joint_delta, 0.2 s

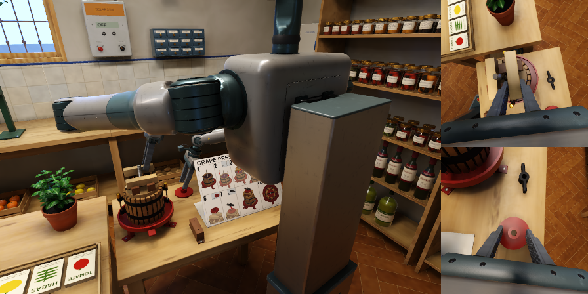R joints 54 14 -79 65 -111 57 -31, 666 24 819, 8 38 -92, 98 -21 0, 58. L joints 80 33 -94 104 -105 104 150, 566 234 1033, -6 36 -93, 98 -17 -12, 29. Torso joints 881. Base. Camera -385 484 1528, 76 -51 -40, -56 -83 -1

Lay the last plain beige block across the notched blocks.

R488488499465503482476500 L492498496500492495504471 B500500500
